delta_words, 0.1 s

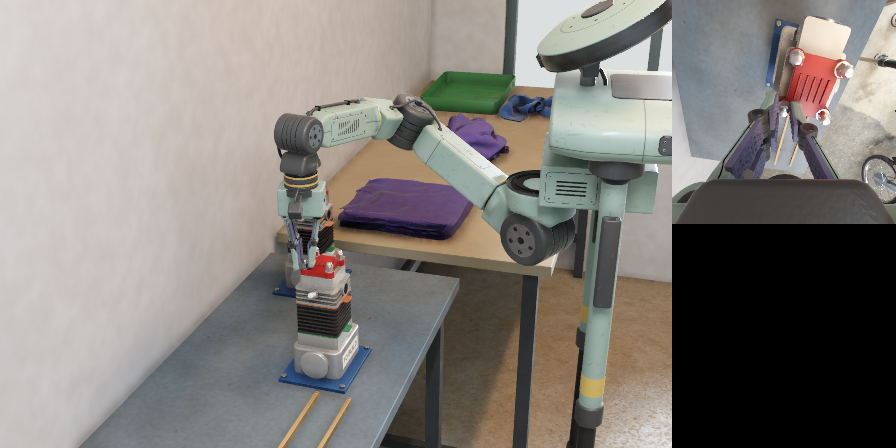R -81 736 1521, 0 100 0, 99 0 -13, 12. Base. Camera 992, -1 40 92, 100 3 0

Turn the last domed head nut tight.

R left 1 cw 5 close 12 B500500500
